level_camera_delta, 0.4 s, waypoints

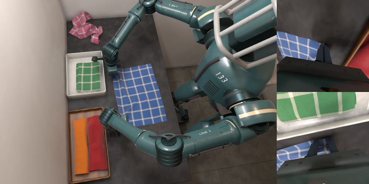R -80 1049 592, 1 100 1, -17 0 99, 31. L -21 1037 289, 25 96 10, -96 26 -11, 2. Camera 1063, 5 91 42, 100 -6 0

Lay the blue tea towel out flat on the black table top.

R490501498500500500499 L496501499499500504498
